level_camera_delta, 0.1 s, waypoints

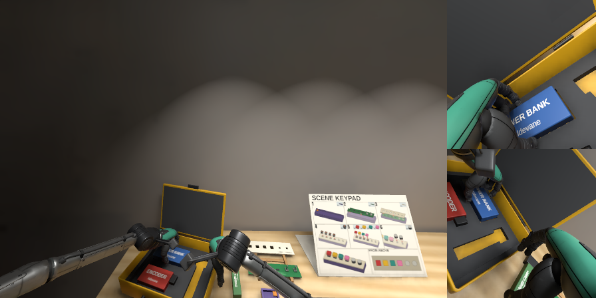R -13 498 351, 0 100 1, -26 0 97, 65, tips 15 7 124, 23 87 126, 6 87 125, -10 40 66, -22 40 59. L -205 584 472, 4 100 2, -25 3 -97, 35, tips 15 -12 125, 15 -80 125, 6 -45 63, -10 -43 56, -22 -42 51. Base. Camera 1424, 0 28 96, 100 -1 0

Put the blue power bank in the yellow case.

R500500500500500500501t500501500i500500500m500500500r500500499l501500500 L502503500498500503485t501486499i501513499m500500500r500500500l501501501 B500500500
